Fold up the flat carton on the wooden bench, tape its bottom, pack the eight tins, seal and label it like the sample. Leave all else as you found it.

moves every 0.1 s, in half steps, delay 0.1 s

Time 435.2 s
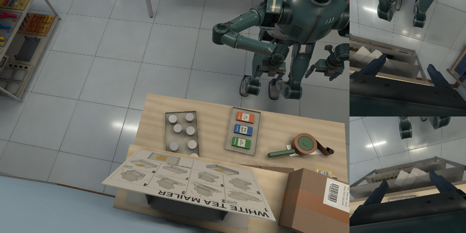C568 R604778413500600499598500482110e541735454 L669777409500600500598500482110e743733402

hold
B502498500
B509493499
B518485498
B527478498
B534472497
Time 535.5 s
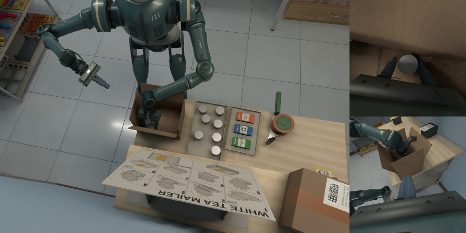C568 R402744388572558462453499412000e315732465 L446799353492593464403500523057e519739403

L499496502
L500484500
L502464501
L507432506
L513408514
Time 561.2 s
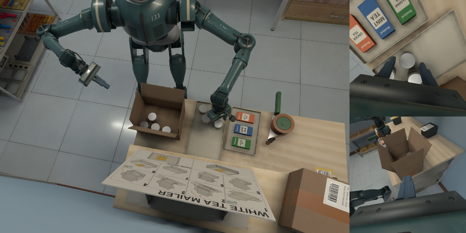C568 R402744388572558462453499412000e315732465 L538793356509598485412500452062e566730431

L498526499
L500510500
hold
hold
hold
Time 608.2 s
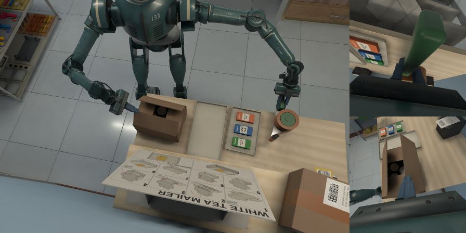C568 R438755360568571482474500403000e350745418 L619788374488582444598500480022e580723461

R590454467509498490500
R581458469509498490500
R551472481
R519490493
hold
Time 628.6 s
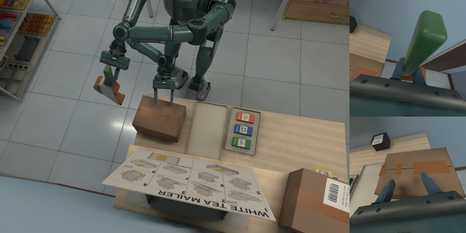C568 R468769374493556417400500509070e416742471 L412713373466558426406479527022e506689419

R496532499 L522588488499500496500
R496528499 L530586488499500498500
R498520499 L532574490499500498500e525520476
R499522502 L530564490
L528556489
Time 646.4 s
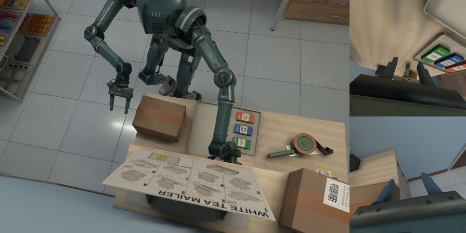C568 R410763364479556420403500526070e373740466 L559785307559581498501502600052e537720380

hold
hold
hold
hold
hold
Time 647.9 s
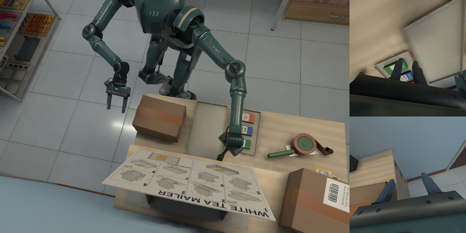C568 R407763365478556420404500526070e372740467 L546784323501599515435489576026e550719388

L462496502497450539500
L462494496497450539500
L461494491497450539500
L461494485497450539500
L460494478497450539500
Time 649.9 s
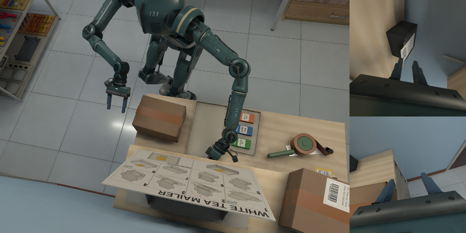C568 R407763365478556420404500526070e372740467 L513779289442538428476407471026e556722394

hold
hold
L493514496492500506500
L490528493484500512500
L491538489479498517500
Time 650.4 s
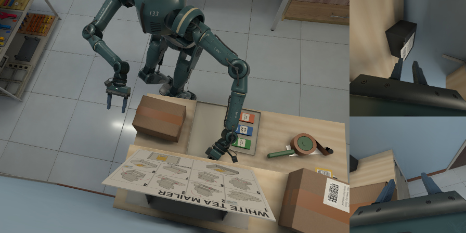C568 R407763365478556420404500526070e372740467 L512780288441533427480406474026e555723393

L493536488476496518500
L492530485479496515500
L488518484487498509500
L486506482
L486500482
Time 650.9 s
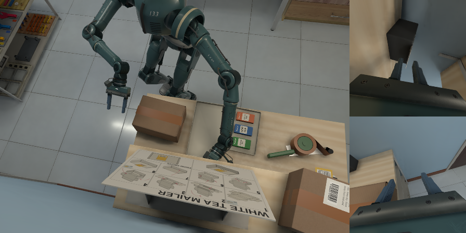C568 R407763365478556420404500526070e372740467 L509787285439514422491401489026e545732387

L486500482500498500500
L485500481
L489500487
hold
L501500498
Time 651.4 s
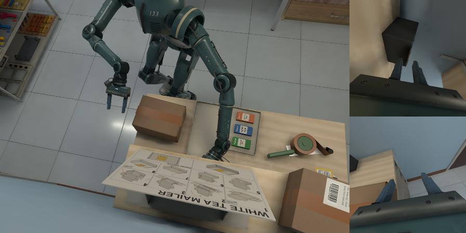C568 R407763365478556420404500526070e372740467 L506788281439514422491401489026e540735384

L501500498500500500495
hold
L500500500500500500495
hold
L500500500500500500495
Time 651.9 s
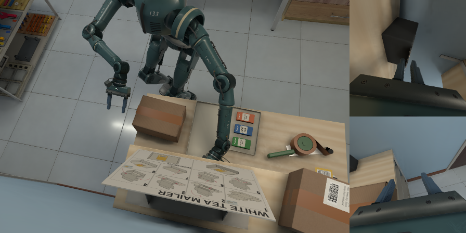C568 R407763365478556420404500526070e372740467 L506788281440514422491401489016e540735384

hold
L499500502500500500497
hold
L500500500500500500497
hold
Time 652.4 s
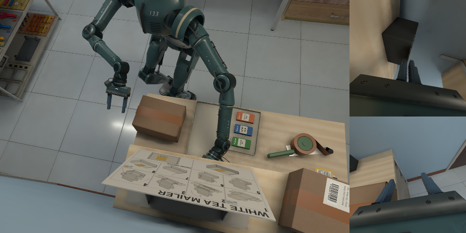C568 R407763365478556420404500526070e372740467 L506788281440514422491401489002e540735384

hold
hold
L507504506
L513504514
L517502521
L519502522
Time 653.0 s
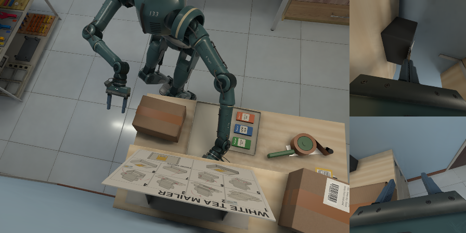C568 R407763365478556420404500526070e372740467 L507787282439513422492401490001e542735385

L519498522
L519492522
L520480524
L520470526
L520460526
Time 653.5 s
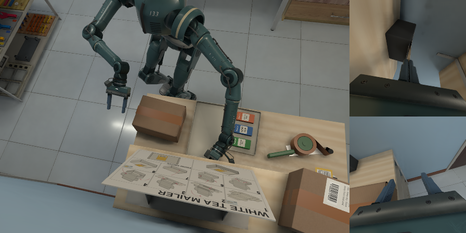C568 R407763365478556420404500526070e372740467 L512785288440514422491401489000e549730389

L520454526
L518444524
L518442524
L512460516
hold
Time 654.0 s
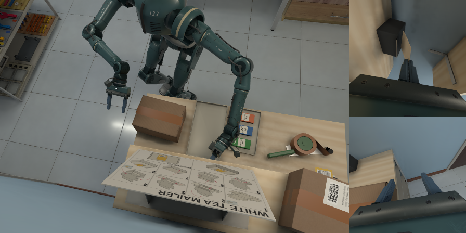C568 R407763365478556420404500526070e372740467 L517772294440514421491401489000e560721398

L498500499
hold
hold
hold
hold
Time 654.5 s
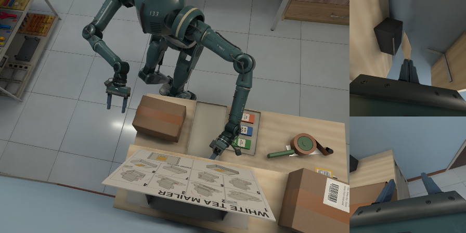C568 R407763365478556420404500526070e372740467 L517770295439514422491401489000e561720399

L502502499
hold
hold
hold
B500502501
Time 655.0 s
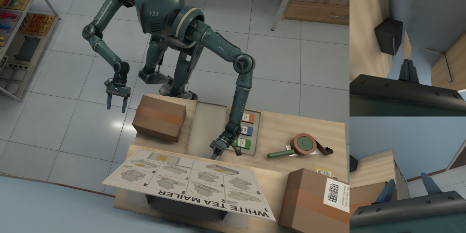C568 R407763365478556420404500526070e372740467 L517770294439514422491401489000e561721399

B499507505
B499514512
B498521518
B498527522
B497532525
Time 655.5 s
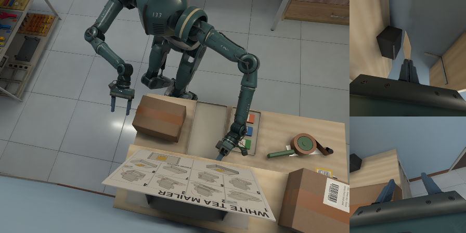C568 R415763360481556419403500524070e377740461 L527770293442514420491401489000e568721399

B496534528
B496535529
B497534528
B497531525
B497527522
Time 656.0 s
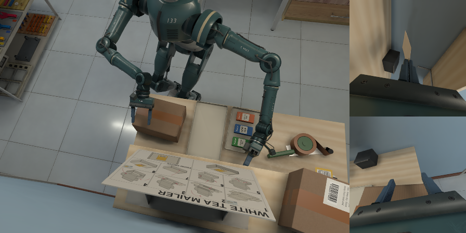C568 R444763346488556418401500514070e395740443 L562770290450514415493401488000e592721399

B498521517
B499514512
B500506505
hold
hold
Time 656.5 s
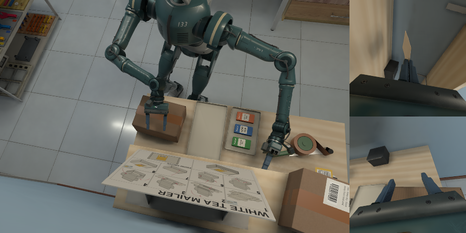C568 R460763339493556417400500509070e406740433 L581770290455514412493401488000e605721400

hold
hold
hold
hold
R498496514505486504460 L450494530495522505500
R496492528513472506460 L400486561491546510500
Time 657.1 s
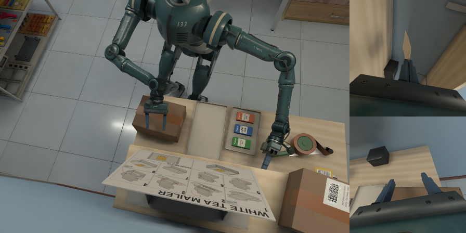C568 R459763339493556417400500509070e406740433 L580770290455514412493401488000e604721400

R492488537516464509460 L376482579490558514500
R494488538516462509500 L377482582490560514500
R496490538516464509500 L377486582492560512500
R494490538515464506500 L377484584493562510500
R494490538515464506500 L376484586493562509500
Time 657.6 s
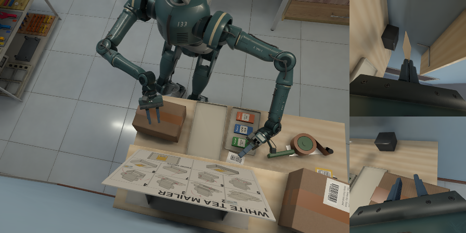C568 R458761348511566426402493480028e395734438 L552767308419502441500400496000e604721400

R494490538517464507500 L378486586494564507500
R495490540516464509500 L383486585495564505500
R493490540516464509500 L384486586495562503500
R491492539516464509500 L386488587496562499500
R491490539516464509500 L388488587495562496500e457516453
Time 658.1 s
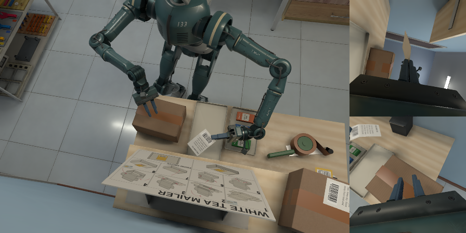C568 R456759358527577442414492449024e388728443 L521763330400495493505400499000e599725393

R491490541516464509500 L391488586495562495500e447510446
R491490541515464506500 L393490586494560492500
R491490541515462506500 L395492585493558488500
R491488541516464509500 L395492585491558487500
R491488541516464509500 L396492583490556485500
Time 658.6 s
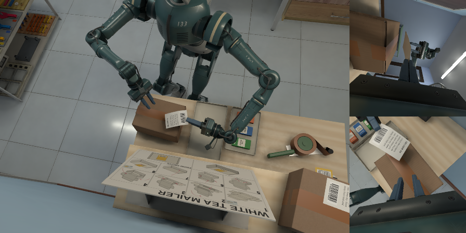C568 R454756368537586463436495424024e386725445 L493761353411502545499400502000e585728380

R491490539514466508500 L404494577488552482500e407490447
R493494525509478505500 L441496548491532487500
L479498517497512495500
L502502501
hold
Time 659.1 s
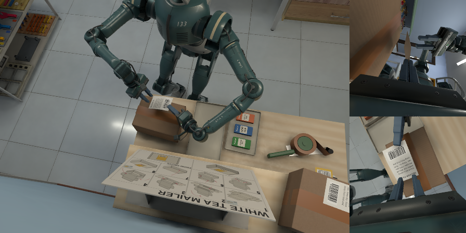C568 R452754376538590480454500411024e386722445 L475760367433514573490401510000e568727370

hold
hold
L499500498
R498502501
hold
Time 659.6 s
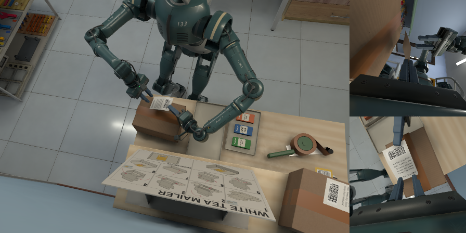C568 R452754376538591480454500411024e386722445 L475760367433514573491401510000e568728370

hold
hold
R510514494 L504520495500504500500
R519528491 L509540490500506500500
R524540490 L509550490500506500500
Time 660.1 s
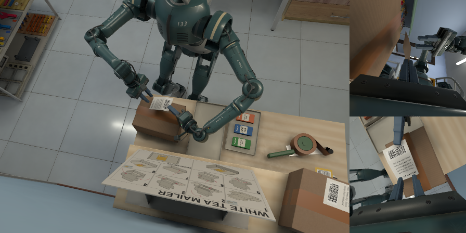C568 R452755375538591480454500411024e386723444 L475761367433514573491401510000e568728370

R524542490500502500500 L508544492500506500500
R523546492 L506536493
R523548492 L504530495
R518548495 L503520497
R514546496 L501510498
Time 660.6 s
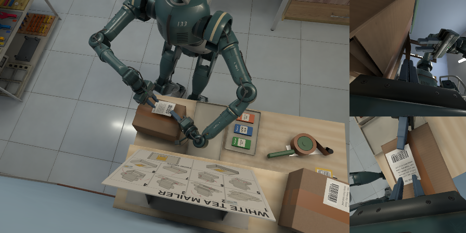C568 R458766373538591480453500411024e390728442 L477772365436514576491401510000e563733369

R507540498 L501504498
R504534499
R500526500
R500524500 L500500500498500499512
hold
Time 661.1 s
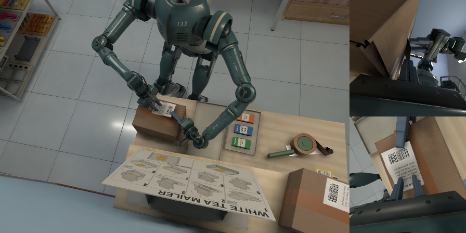C568 R460775372538590480454499411024e391732441 L477773364436514576491401510001e562734369

R498524501
hold
hold
hold
hold
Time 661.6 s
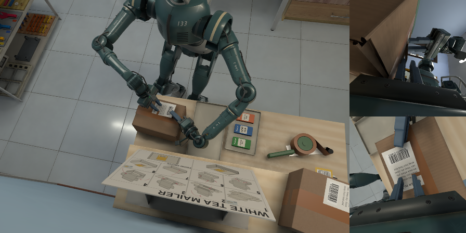C568 R460775372538590479454499411024e391733442 L477773365436514576491401511012e562734369

hold
hold
L499502496
hold
hold
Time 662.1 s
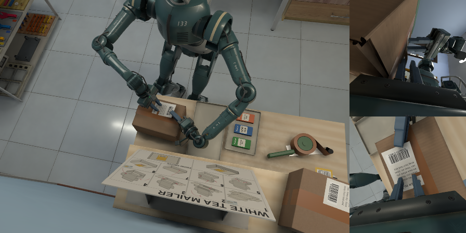C568 R460775372539590479454499411024e391733442 L477773365436514576491401511012e562734369

hold
L507500490
L514500481
L520498472
L523496469
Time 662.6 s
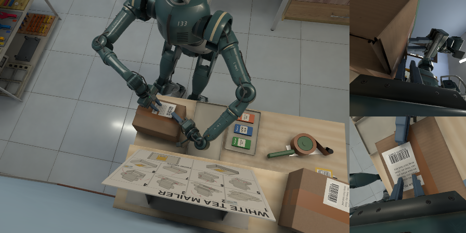C568 R460775372539590479454499411024e391733442 L479773362436514576491401511012e562734368

L535484456
R498522499 L545474444
R498518499 L548468439499500502500e491486495
R500512500 L542472445e485488494
R511502497 L526482468e488494492
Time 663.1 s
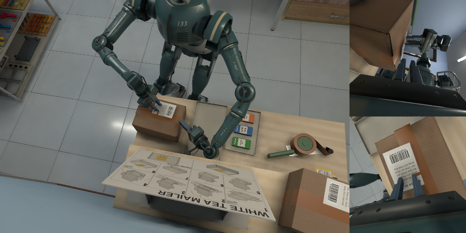C568 R460775372538590479454499411024e391733442 L489767350436514576491401511012e561732368

R530492490 L510494488
R566490479
R587492472
R572504479
R539512488
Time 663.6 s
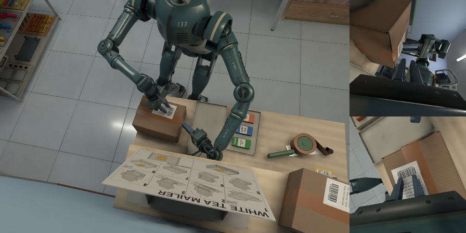C568 R474774368538591481454500411024e400731435 L492766347436514576491401511012e560731367

R512518495500500500500
R505518497
R505520497
R502518499
R494492500
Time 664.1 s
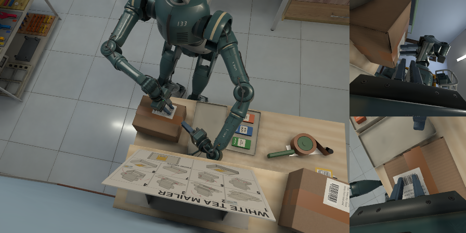C568 R476775367537591480454499411024e404732433 L491766347436514576491401511012e559731367

R482460503
R471418508
R467404514
R477434508
R491476502
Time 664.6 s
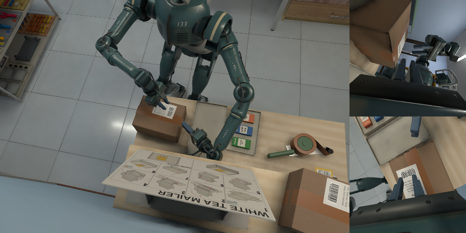C568 R471760369537591480454500411024e400725434 L492766347436514576491401511012e560731367

hold
R500500500
hold
hold
L499500502
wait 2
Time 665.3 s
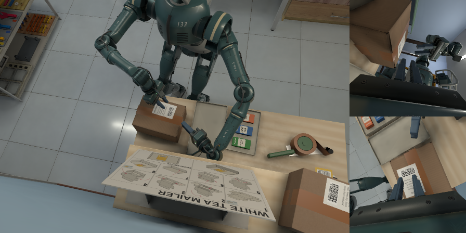C568 R470759369537591481454500411024e399724434 L492766347436514576491401511012e560731367

hold
B496501496
B485504486
B469509473
B455514462
B448516456
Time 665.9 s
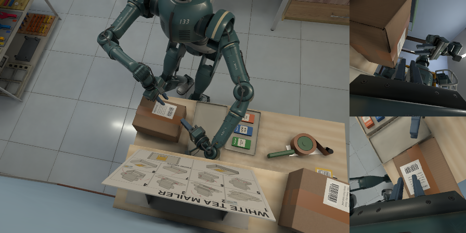C568 R471759376537591479449500414024e402724442 L491766353440514579492401511012e560731369

B449516456
L500502500 B457514462
B470509473
B487504488
hold
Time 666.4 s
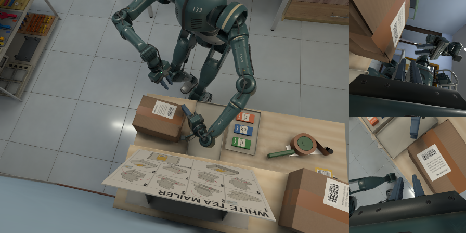C568 R475759395533591474438500421024e416724471 L492766370451514586494401512012e563731377

hold
hold
hold
hold
hold
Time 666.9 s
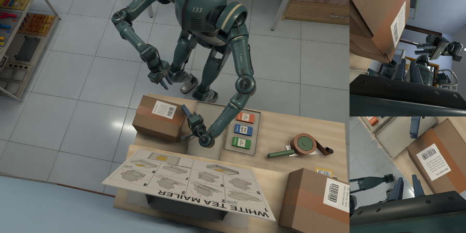C568 R475759394533591474439500421024e416724471 L492766369451514586493401512012e563731377

R480496526502506501500 L497504526489492495540
R460492553501512502500 L494508552479482488540
R450488569501516502500 L496506567473476486540
R442486579503516503500 L492510573469472483540
R433486589506520502500 L489514578464468480540
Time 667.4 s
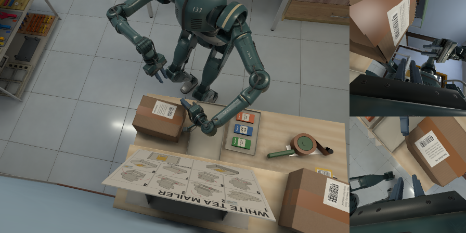C568 R467757405530591472432500427024e409723479 L491767380443530576484405526015e576726379

R426484602506522502500 L484516581458466478540
R423484605505522504500 L478516577456466477540
R427486598505520504500 L478516564460468480540
R436488586506518502500 L478512548465470484540
R442488579506518502500 L481514538467472484540e488470497
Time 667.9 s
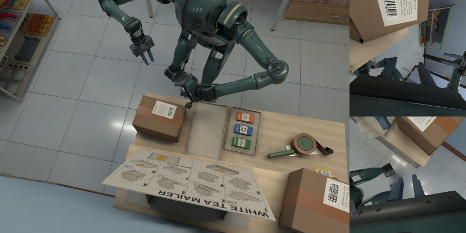C568 R448753430523593471420501440024e395721504 L486771398434563541457424549060e594719386

R446488574506516502500 L481516532469476483536
R446490574506516502500 L480516526469476483500
R443488576505516504500e493486592 L480520519469474483500e439480473
R436486588505518504500 L478524512464470481500e414490466
R429484598505522504500 L472530505458466480500
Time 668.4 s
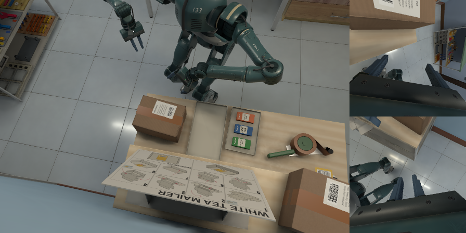C568 R434750450517594471412501453024e391720527 L480775405439579506436446555100e585712382

R423484605505524504500 L467532493454464479500
R422484607506524502500 L465532484453462481500
R422484607506522502500 L467536470453462481500
R422484607505522504500 L468540460454462479500e342516514
R422484607505522504500 L471546446454464479500e359524527
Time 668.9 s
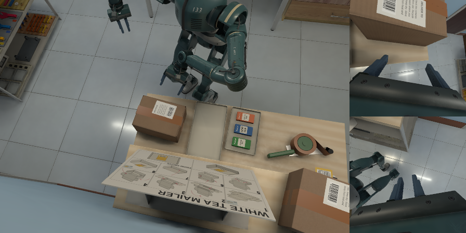C568 R414746477509596472404501473024e398718560 L471784402459580457413480546100e548713376

R428484600506522502500 L474546443458466480500e383528532
R455488564504514501500 L484530460472478488500
hold
hold
hold
